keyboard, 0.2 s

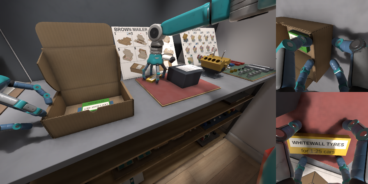R 90 223 528, 1 100 0, -99 1 -16, 93, tips 0 -54 124, 54 0 123, 0 52 123, -54 0 124. L -256 178 190, 55 80 22, -27 42 -87, 51, tips 0 32 123, 32 0 123, 0 -33 123, -32 0 123. Base. Head -35 31. Camera 248, 0 52 85, 100 0 0

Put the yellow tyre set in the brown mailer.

R> f3 s1 x7 thumb 0 2 0 index -1 0 0 ring 3 0 0
